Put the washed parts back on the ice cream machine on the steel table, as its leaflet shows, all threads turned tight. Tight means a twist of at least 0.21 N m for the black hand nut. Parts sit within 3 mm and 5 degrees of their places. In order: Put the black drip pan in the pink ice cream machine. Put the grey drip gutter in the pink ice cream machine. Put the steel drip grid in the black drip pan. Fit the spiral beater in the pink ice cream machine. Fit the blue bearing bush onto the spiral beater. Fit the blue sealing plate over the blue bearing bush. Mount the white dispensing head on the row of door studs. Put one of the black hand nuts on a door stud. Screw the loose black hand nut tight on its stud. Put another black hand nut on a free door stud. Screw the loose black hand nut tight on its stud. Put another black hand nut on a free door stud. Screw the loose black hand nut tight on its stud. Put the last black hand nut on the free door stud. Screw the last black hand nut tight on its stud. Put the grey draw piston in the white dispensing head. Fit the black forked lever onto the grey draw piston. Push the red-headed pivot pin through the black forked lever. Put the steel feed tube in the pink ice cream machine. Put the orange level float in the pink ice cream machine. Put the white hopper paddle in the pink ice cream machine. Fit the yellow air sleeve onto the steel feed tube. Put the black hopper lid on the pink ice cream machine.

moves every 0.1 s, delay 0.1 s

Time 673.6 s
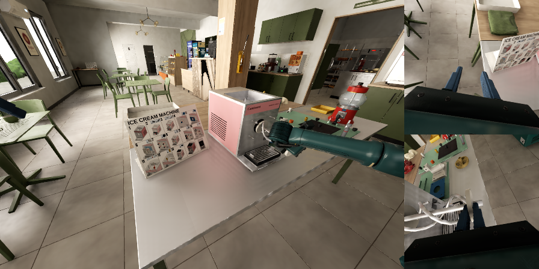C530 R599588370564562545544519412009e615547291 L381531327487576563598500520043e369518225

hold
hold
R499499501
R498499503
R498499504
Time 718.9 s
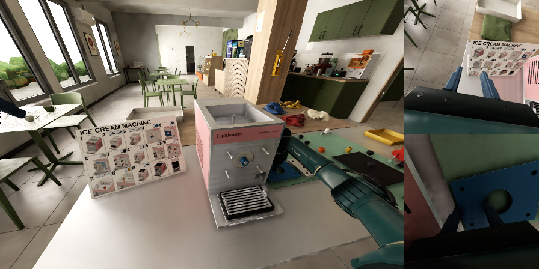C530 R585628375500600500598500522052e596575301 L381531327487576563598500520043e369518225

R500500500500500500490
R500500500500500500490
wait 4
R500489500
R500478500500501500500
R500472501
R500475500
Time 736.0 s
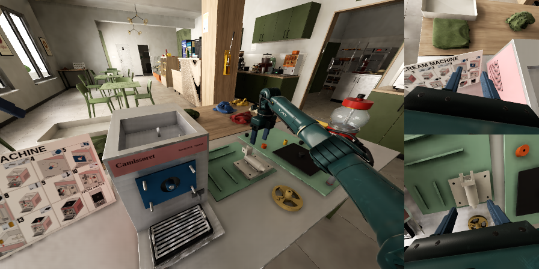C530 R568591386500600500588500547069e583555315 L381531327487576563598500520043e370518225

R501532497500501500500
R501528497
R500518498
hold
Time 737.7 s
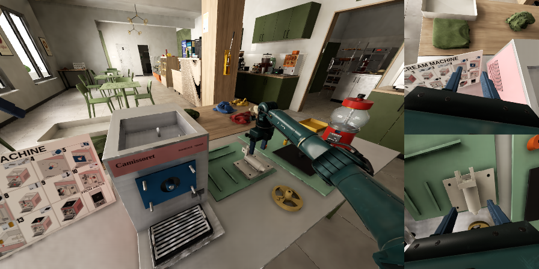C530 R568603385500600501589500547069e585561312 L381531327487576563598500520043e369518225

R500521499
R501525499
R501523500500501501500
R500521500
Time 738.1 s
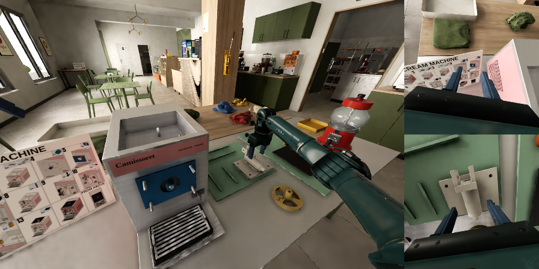C530 R569613384499600500589500546069e585565311 L381531327487576563598500520043e369518225

R500517500
R500514500
R500512500
R500511500
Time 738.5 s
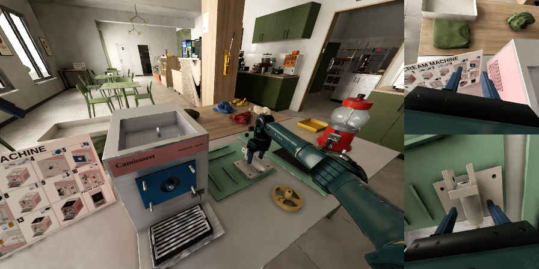C530 R569619384499600500589501546069e585567311 L381531327487576563598500520043e369518225

R500510500
R500510500
R500510500
R500506500
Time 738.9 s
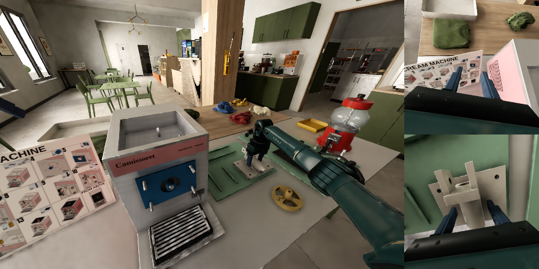C530 R569623384499600500589500546069e584569311 L381531327487576563598500520043e369518225

hold
hold
R500500500500500500460
R500500500500500500460
R500500500500500500460
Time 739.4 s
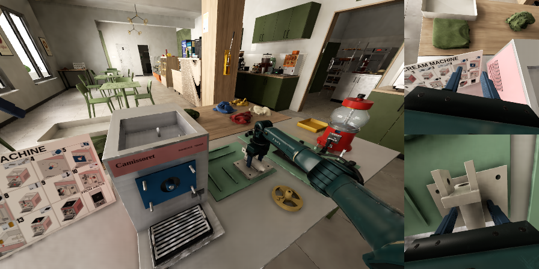C530 R569623384499600500589500546055e584569311 L381531327487576563598500520043e369518225

R500500500500500500460
R500500500500500500460
R500500500500500500490
R500500500500500500490
R500500500500500500490
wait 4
R500489500
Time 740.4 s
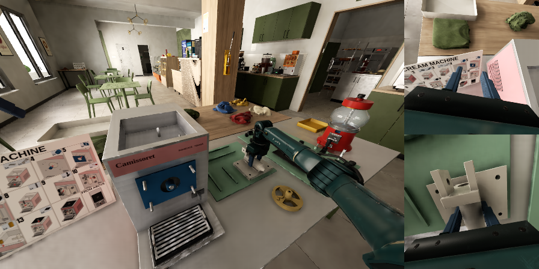C530 R569623384499600500589500546044e584569311 L381531327487576563598500520043e369518225

R500478500
R500471501
R500469500
R499468500504499502500
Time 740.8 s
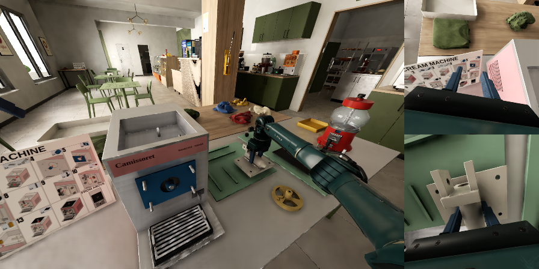C530 R569615384499600500589500546044e585565311 L381531327487576563598500520043e369518225

R498467500509499506500
R498464498516498511500e533505479
R498460497522496516500
R498457495524496518500
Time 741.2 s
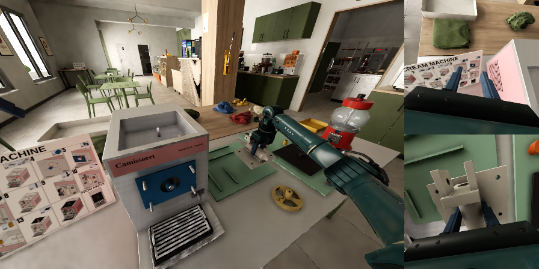C530 R568600384488597518587502549044e599566302 L381531327487576563598500520043e369518225

R497455495525496518500
R497453495525496518500
R497456495523497516500
R498472497515498510500
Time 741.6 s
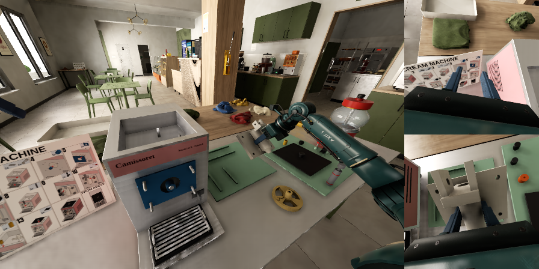C530 R567581382462578550583505555044e614566287 L381531327487576563598500520043e369518225

R499490499
R500498501501500501500
hold
hold
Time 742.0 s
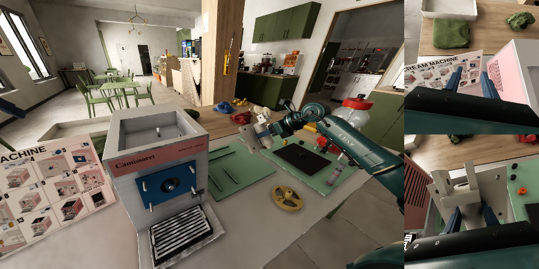C530 R566577381457571556582505557044e615566285 L381531327487576563598500520043e369518225

B498502499
B494506496
B489511494
B485516492
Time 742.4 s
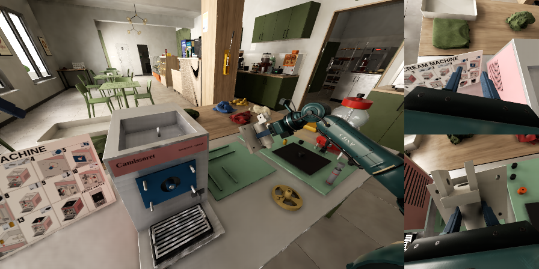C530 R566577381457571556582505557044e615566284 L381531327486577563598500520043e369518224

B482520489
B479523487
B476526485
B472530484
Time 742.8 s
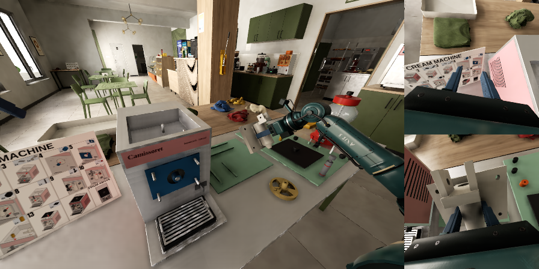C530 R566577381457571556582505557044e615566285 L381531327486577563598500520043e369518225

B470532482
B468534481
B467536480
B466537480
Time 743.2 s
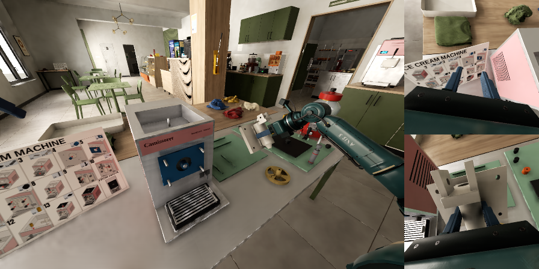C530 R566577381457571556582505557044e614566282 L381531327486577563598500520043e368518223

B466538479
B466538479
B466537479
B466536480
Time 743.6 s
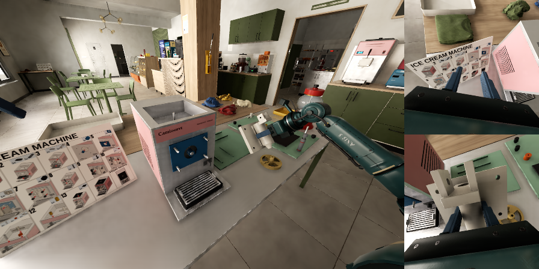C530 R566577381457571556582505557044e614566282 L381531327487576563598500520043e368518223

B468535481
B470533482
B472530483
B475527485
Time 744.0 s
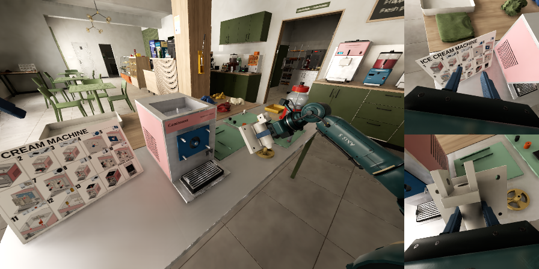C530 R567577381457571556582505557044e616566285 L381531327487576563598500520043e369518225

B478524487
B481520489
B485516491
B489512493
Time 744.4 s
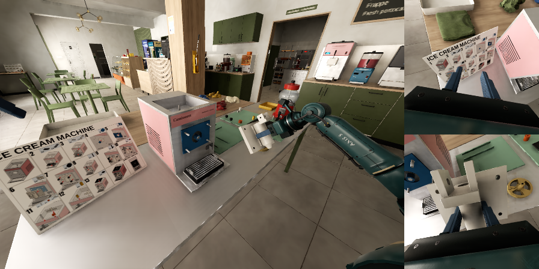C530 R567577381457571556582505557044e616566286 L381531327487576563598500520043e369518225

B493508496
hold
hold
hold
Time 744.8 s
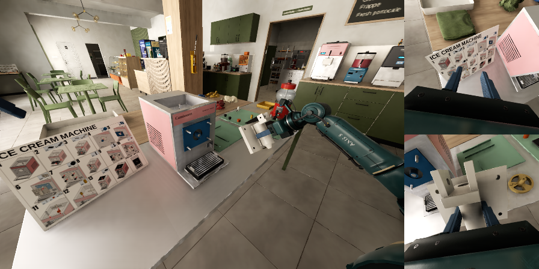C530 R567577381457571556582505557044e616566286 L381531327487576563598500520043e369518225

hold
hold
hold
hold
